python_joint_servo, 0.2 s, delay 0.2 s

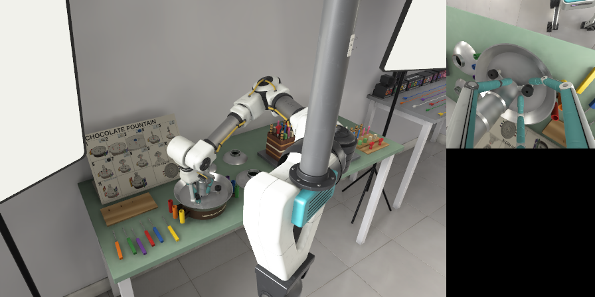R joints 95 35 -116 125 72 -91 29, 486 -175 101, 13 -37 -92, 47 84 -27, 44, tips 0 -29 199, 24 14 199, -24 14 199. Torso joints 400. Base. Camera -228 483 907, 57 -63 -52, -74 -67 1
arm.servo_j([1.650, 0.614, -2.017, 2.180, 1.250, -1.590, 0.509])
arm.gripper.move(0.044)
arm.move_thumb(0.000, -0.029, 0.199)
arm.move_index(0.024, 0.014, 0.199)
arm.move_middle(-0.024, 0.014, 0.199)
torso.move(0.400)
base.move(0.000, 0.000, 0.000)

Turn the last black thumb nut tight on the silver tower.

arm.servo_j([1.625, 0.613, -1.967, 2.141, 1.254, -1.620, 0.919])
arm.move_thumb(0.000, -0.028, 0.199)
arm.move_index(0.024, 0.015, 0.199)
torso.move(0.395)
